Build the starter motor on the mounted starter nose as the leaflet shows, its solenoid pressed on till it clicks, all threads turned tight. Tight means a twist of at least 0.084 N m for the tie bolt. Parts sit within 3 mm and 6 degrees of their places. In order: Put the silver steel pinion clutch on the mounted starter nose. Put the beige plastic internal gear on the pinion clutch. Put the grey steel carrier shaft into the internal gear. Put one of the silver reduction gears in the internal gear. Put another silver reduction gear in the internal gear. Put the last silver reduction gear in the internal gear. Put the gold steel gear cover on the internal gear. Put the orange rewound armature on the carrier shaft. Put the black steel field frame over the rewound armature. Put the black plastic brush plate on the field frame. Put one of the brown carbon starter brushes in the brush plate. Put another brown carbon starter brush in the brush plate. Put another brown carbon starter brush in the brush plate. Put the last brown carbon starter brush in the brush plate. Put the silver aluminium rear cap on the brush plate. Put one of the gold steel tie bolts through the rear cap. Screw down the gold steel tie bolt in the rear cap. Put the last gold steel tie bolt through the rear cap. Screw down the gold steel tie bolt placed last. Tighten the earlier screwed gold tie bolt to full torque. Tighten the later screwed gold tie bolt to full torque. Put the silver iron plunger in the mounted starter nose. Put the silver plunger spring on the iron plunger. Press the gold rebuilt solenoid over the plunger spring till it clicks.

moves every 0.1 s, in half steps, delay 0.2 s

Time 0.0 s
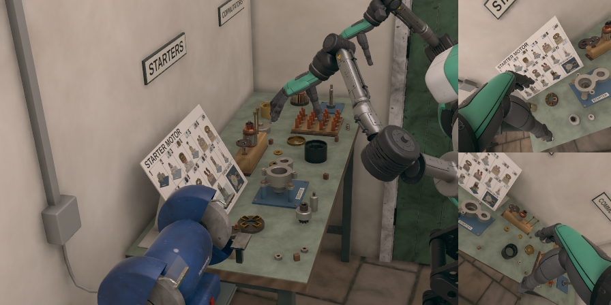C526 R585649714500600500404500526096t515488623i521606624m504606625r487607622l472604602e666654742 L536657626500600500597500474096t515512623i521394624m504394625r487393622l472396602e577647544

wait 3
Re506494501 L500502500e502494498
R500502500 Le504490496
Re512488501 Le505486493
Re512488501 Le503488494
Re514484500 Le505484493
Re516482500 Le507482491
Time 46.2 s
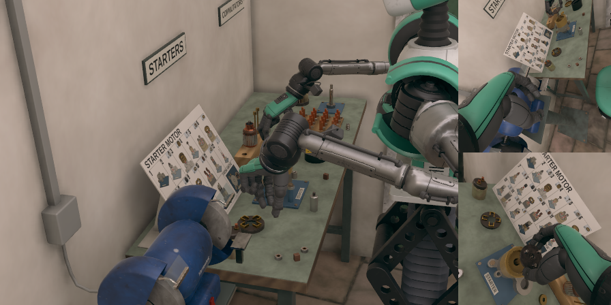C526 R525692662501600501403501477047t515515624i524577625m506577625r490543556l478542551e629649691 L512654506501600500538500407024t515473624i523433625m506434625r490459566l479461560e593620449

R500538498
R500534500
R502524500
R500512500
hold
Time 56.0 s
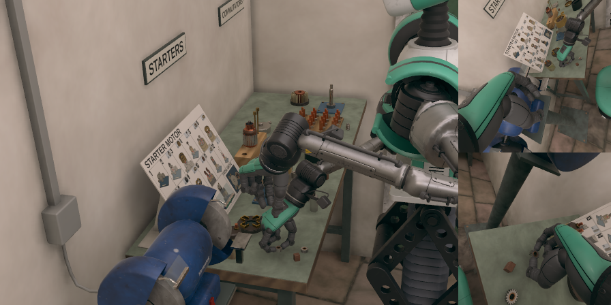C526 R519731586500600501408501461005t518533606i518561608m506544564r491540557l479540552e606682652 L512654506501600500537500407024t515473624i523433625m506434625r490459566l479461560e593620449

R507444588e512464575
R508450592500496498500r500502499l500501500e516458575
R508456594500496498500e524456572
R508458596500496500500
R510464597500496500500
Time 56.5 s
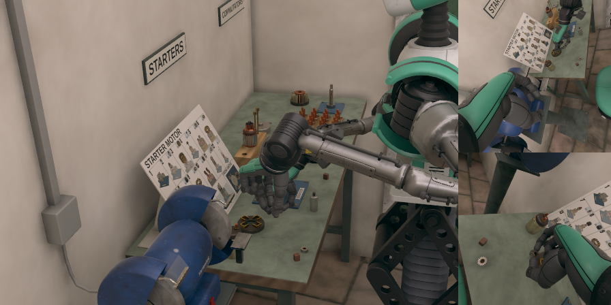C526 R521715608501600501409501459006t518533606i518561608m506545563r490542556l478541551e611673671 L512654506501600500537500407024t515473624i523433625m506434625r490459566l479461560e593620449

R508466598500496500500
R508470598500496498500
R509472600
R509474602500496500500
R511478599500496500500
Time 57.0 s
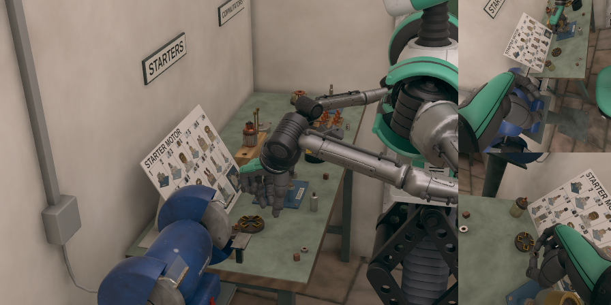C526 R524706634501600500410501456006t518533606i518561608m506545563r490543556l478542551e619657687 L512654506501600500538500407024t515473624i523433625m506434625r490459566l479461560e593620449

R510486589
R508494576500498500500
R503508550
R503518524
R501516508502500498500
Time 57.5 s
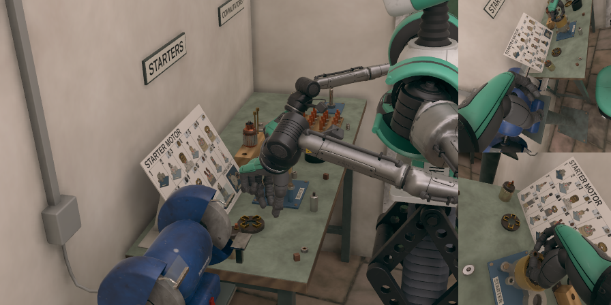C526 R526702657500600500412500453006t518533606i518561608m506545563r490543556l478542551e626645694 L512654506501600500538500407024t515473624i523433625m506434625r490459566l479461560e593620449

hold
hold
hold
hold
hold
R500512498
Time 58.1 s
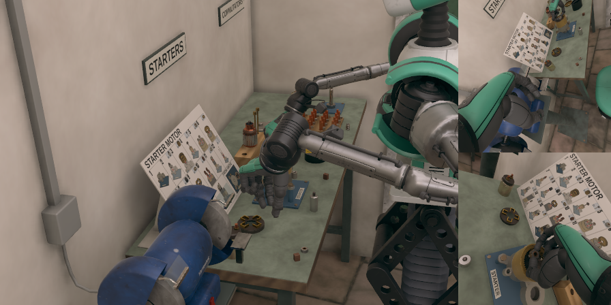C526 R526705659501600501412502453006t518533606i518561608m506545563r490543556l478542551e626645694 L512654506501600500538500407024t515473624i523433625m506434625r490459566l479461560e593620449

R500520498498500500500
R500516500
hold
hold
Rt501504498i501496498
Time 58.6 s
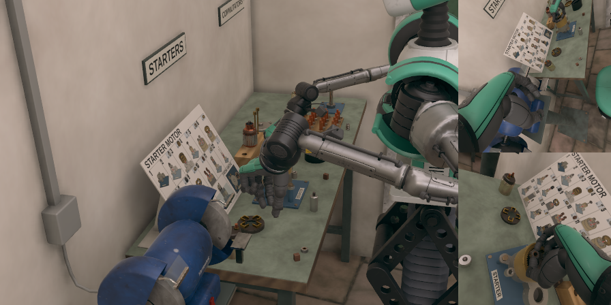C526 R526707659501600500412501453006t518533606i518561608m506545563r490543556l478542551e626646693 L512654506501600500538500407024t515473624i523433625m506434625r490459566l479461560e593620449

Rt500501499i500498499
Rt500499500i500501500
Rt500499500
Rt500498500i500502500
Rt500497500i500503500
hold
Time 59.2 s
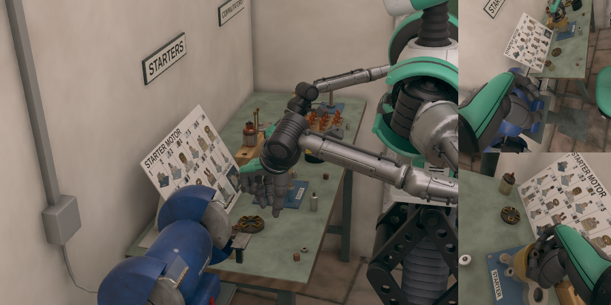C526 R526707659501600500412501453008t518531606i518563608m506545563r490543556l478542551e626646693 L512654506501600500537500407024t515473624i523433625m506434625r490459566l479461560e593620449

hold
Ri500502500
hold
Ri499502500
hold
Ri499501501
R500496500t499497500i499503501m500500502r500499501l500499501
R500478500i499504501m500499506r500499502l500500503
R498460496i500503500m500500506r500498506l500499503
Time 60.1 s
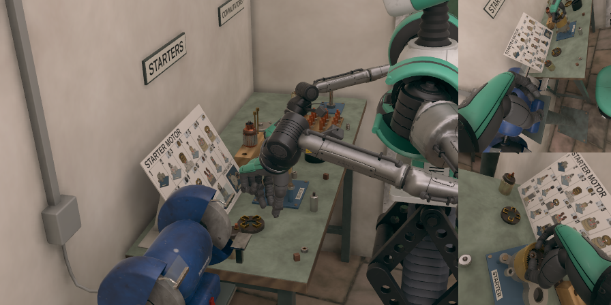C526 R526707659501600500412501453012t518528606i517566607m506545563r490543556l478542551e626646693 L512654506501600500538500407024t515473624i523433625m506434625r490459566l479461560e593620449

R488460483500506500500i500500499m500500506r500499504l501498506
R480474464500512500500m500500506r500497504
R469492435500522500500i500499500r500498503l500500503
R463504414500530500500r500499503l500500502
R463512401500536500500m500500501
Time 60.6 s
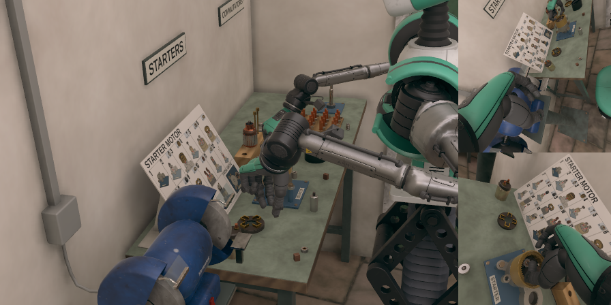C526 R523700654501600500409501459016t517525606i517569607m506544572r490540562l479539557e622650691 L512654506500600500538500407024t515473624i523433625m506434625r490459566l479461560e593620449

R471518401500538500500
R485524401500538502500r500501501l501500501
R498526404502538502500r500501501
R510530404502538500500r500501501
R520532407500538500500r500500501
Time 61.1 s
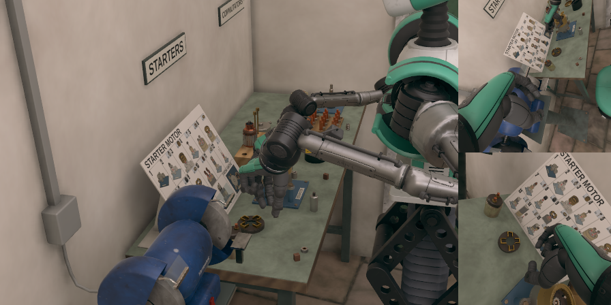C526 R516705628501600500400501491016t517525606i517569608m506544574r490540565l479539559e610670675 L512654506501600500538500407024t515473624i523433625m506434625r490459566l479461560e593620449

R533536410500538502500
R543540413502538502500
R552544418502536500500
R558548423500534500500
R561554433500530500500
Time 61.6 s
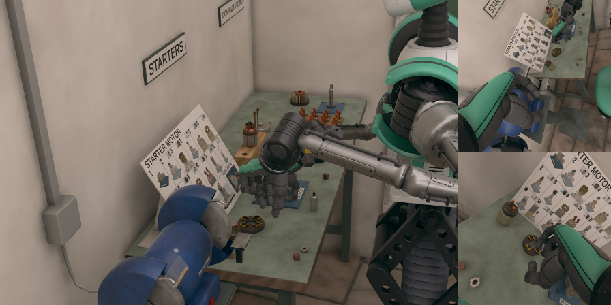C526 R524714604500600500403500525016t517526606i517569608m506544574r490540566l479539560e610683653 L512654506501600500537500407024t515473624i523433625m506434625r490459566l479461560e593620449

R557558446502526500500e527514453
R537554466502516500500
R517544486500506500500
R506526497
hold
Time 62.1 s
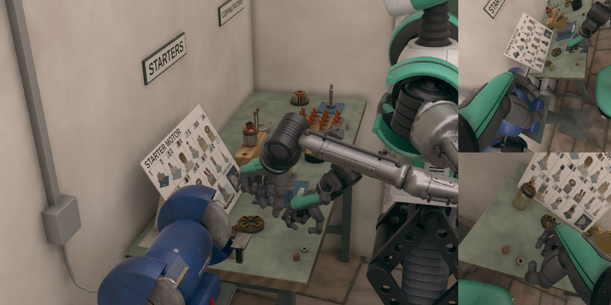C526 R537728590500600501411499546016t517526606i517569608m506544574r490540566l479539560e617686642 L512654506500600500537500407024t515473624i523433625m506434625r490459566l479461560e593620449

R500500500500500500500
hold
R500502500
R498516500
R498530500
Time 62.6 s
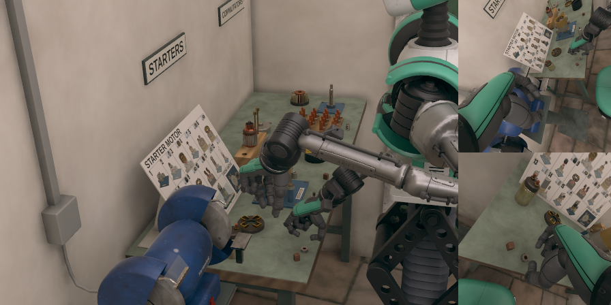C526 R538730589500600501411500546016t517526606i517569608m506544574r490540566l479539560e617687642 L512654506501600500538500407024t515473624i523433625m506434625r490459566l479461560e593620449

R498538500
R500540500
R500532500
R500520500
hold
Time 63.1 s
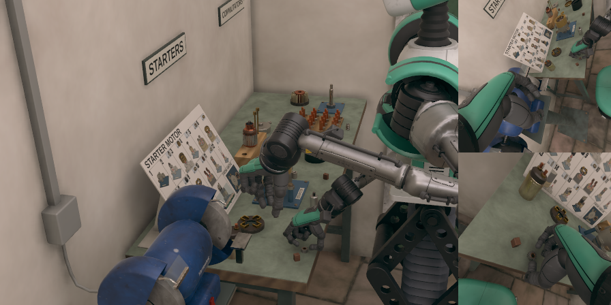C526 R537740589500600501411500546016t517526606i517569608m506544574r490540566l479539560e617687641 L512654506501600500538500407024t515473624i523433625m506434625r490459566l479461560e593620449

R500502500
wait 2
Rt501505500i501494500
R502502502t500511500i501489500
Rt500502499i500498499
Rt500503498i500498498m500500498r500501498l500500498
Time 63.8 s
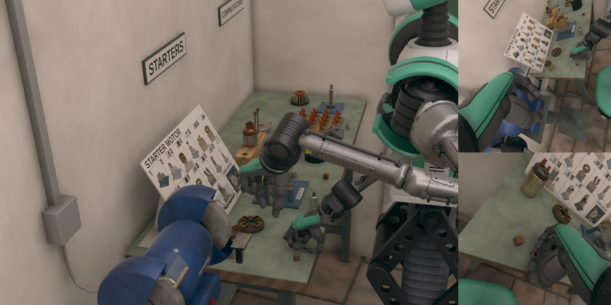C526 R537741589500600501411500546009t517530607i518564608m506544574r490540566l479539560e618687641 L512654506501600500538500407024t515473624i523433625m506434625r490459566l479461560e593620449

Rt501504497i501497497m500500497r500500497
Rm500500497l501500497
Rt501504499i501496499m500500497r500500497
Rt501504499i501495499m500500497r500500497l501500498
Rm500500497l500500498
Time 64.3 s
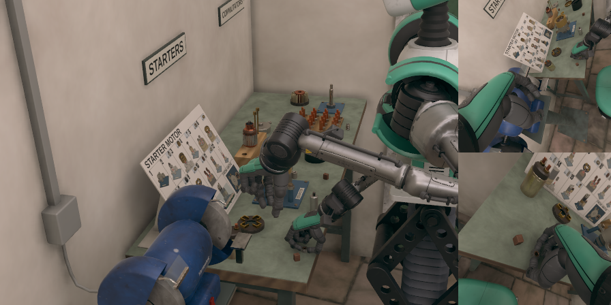C526 R537741589500600501411500546006t517532605i518562606m506544570r491540563l479539557e618687641 L512654506501600500538500407024t515473624i523433625m506434625r490459566l479461560e593620449

Rt500505498m500500497r500500497l500500498
Rt500506498i500495498m500500497l500500498
Rm500500497r500501497l500500498
Rt501506498m500500497l500501498
R500496500
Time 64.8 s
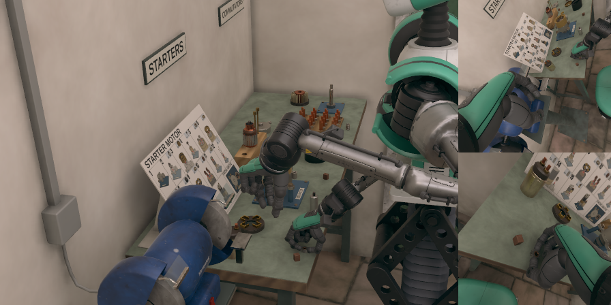C526 R537741589500600501411500546006t517533606i518562607m506544566r491540559l479540554e618687641 L512654506501600500538500407024t515473624i523433625m506434625r490459566l479461560e593620449

R498474502i501494498m500501498r499501499l500501498
R491450507500502500500
R475434525500504500500e481498512
R457428545500506500500r500501499l500501499e470496519
R444432562500508500500e466494522
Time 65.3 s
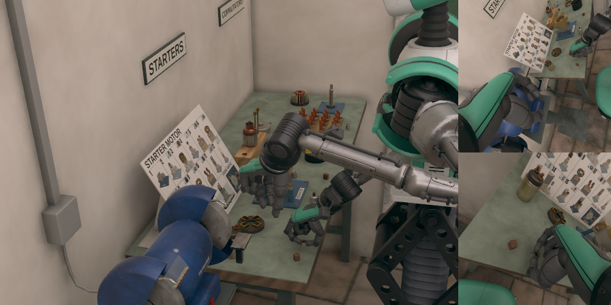C526 R535732592500600501412500547006t517533606i518562607m506545563r490541557l478541551e616686642 L512654506501600500538500407024t515473624i523433625m506434625r490459566l479461560e593620449

R441440573500510500500e468492522
R444446580500512500500e471490525
R451450588500512500500
R460454593500512500500
R470458598502512500500
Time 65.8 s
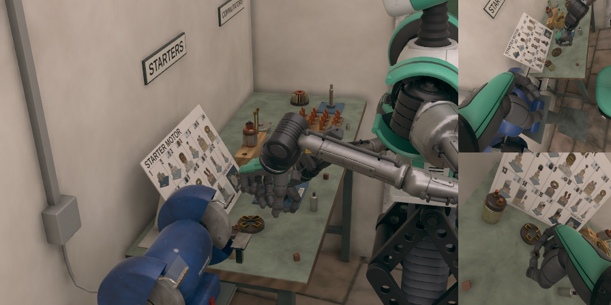C526 R521716611500600500417500555006t517533606i518562607m506545563r490542556l478542551e608684649 L512654506501600500538500407024t515473624i523433625m506434625r490459566l479461560e593621449

R483462602502514500500
R495464603500514500500
R509468606500512500500e522480552
R519472605502512500500e532476555
R531476603502512500500
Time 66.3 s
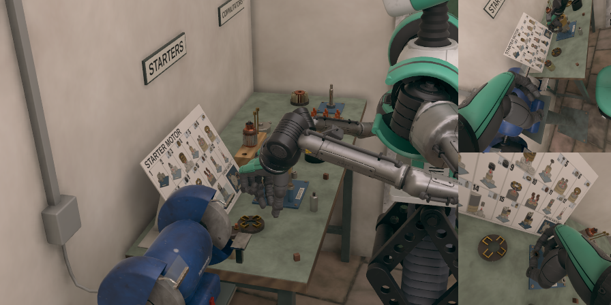C526 R517706638501600500424500565006t517533606i518562607m506545563r490542556l478542551e610680660 L512654506501600500538500407024t515473624i523433625m506434625r490459566l479461560e593621449

R541480598500512500500
R544488588500512500500
R542494574502510500500
R529508549502506500500
R514518523
